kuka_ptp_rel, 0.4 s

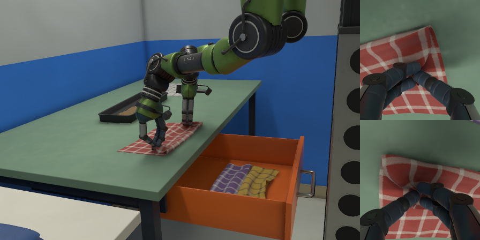R joints -20 -4 85 -32 -78 -81, 432 -131 831, 3 17 -98, -33 93 15, 0, tips 0 -9 145, 12 4 147, -12 6 147. L joints -22 -1 82 -33 -77 -82, 450 111 830, 4 -17 -98, 39 91 -14, 0, tips 0 1 144, 12 -8 147, -12 -12 144. Torso joints 789. Base. Camera -48 1023 1204, 39 -88 -28, -92 -39 -5

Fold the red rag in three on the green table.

R: PTP_REL {A1 0.05, A2 0.15, A3 -0.26, A4 -0.01, A5 0.10, A6 0.00}
R: GRIP(23.7)
R: SET_thumb({thumb_x 0.0, thumb_y -37.2, thumb_z 11.8})
R: SET_index({index_x 0.0, index_y 36.1, index_z 8.3})
R: SET_middle({middle_x 0.0, middle_y 35.8, middle_z 8.6})
L: PTP_REL {A1 0.14, A2 -0.06, A3 0.10, A4 0.02, A5 0.02, A6 -0.15}
L: GRIP(23.8)
L: SET_thumb({thumb_x 0.0, thumb_y 39.8, thumb_z 11.7})
L: SET_index({index_x 0.0, index_y -33.6, index_z 8.9})
L: SET_middle({middle_x 0.0, middle_y -20.9, middle_z 5.9})
